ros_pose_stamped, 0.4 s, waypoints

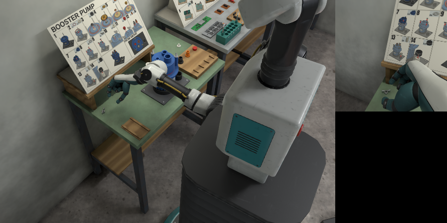R 586 -114 888, 19 58 -79, 98 -9 17, 19, tips 15 24 124, 15 71 125, 7 44 74, -10 40 66, -21 39 59. Base. Camera -74 542 1898, 33 -54 -77, -86 -52 0
pose: {position: {x: 0.5864, y: -0.1135, z: 0.8884}, orientation: {x: -0.680, y: -0.659, z: -0.283, w: 0.151}}
gripper: {position: 0.0187}
thumb: {thumb_x: 0.0151, thumb_y: 0.0235, thumb_z: 0.1244}
index: {index_x: 0.0150, index_y: 0.0706, index_z: 0.1251}
middle: {middle_x: 0.0065, middle_y: 0.0438, middle_z: 0.0739}
ring: {ring_x: -0.0101, ring_y: 0.0400, ring_z: 0.0659}
little: {little_x: -0.0215, little_y: 0.0386, little_z: 0.0594}
base: {forward: 0.0000, left: 0.0000, turn_left: 0.000}

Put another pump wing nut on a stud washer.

pose: {position: {x: 0.6264, y: -0.1024, z: 0.8232}, orientation: {x: -0.710, y: -0.590, z: -0.340, w: 0.177}}
gripper: {position: 0.0190}
thumb: {thumb_x: 0.0152, thumb_y: 0.0231, thumb_z: 0.1246}
index: {index_x: 0.0156, index_y: 0.0708, index_z: 0.1252}
middle: {middle_x: 0.0064, middle_y: 0.0438, middle_z: 0.0735}
ring: {ring_x: -0.0102, ring_y: 0.0407, ring_z: 0.0653}
little: {little_x: -0.0207, little_y: 0.0388, little_z: 0.0589}
base: {forward: -0.0002, left: 0.0000, turn_left: 0.000}
